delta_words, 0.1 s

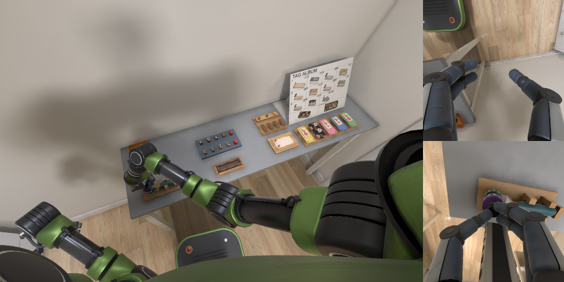R -296 822 261, 2 100 0, 80 -2 60, 4, tips 0 -11 143, 12 9 145, -12 11 145. L -547 779 72, 0 100 0, -100 0 -8, 50, tips 0 34 145, 12 -33 147, -12 -33 147. Base. Camera 922, 0 86 52, 100 0 0

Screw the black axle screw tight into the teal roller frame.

R down 2 cw 35 close 4t500513494i500489495m500489495 L right 0 close 1t500500500i500500500m500500500 B500500500
